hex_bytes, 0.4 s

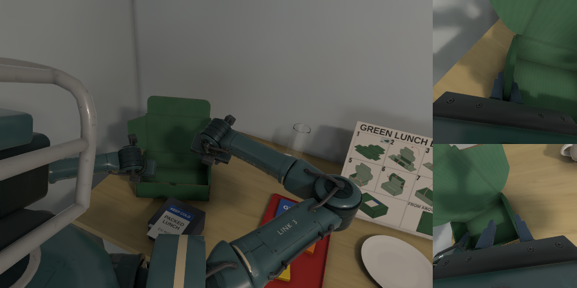R 33 574 705, -3 83 56, 96 17 -20, 40. L -186 693 742, -2 80 60, 100 1 1, 9. Base. Camera 719, 6 59 80, 100 -9 0

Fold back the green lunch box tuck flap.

9ED6A35D58C564AE33A1C800800800800800800FFF800800800
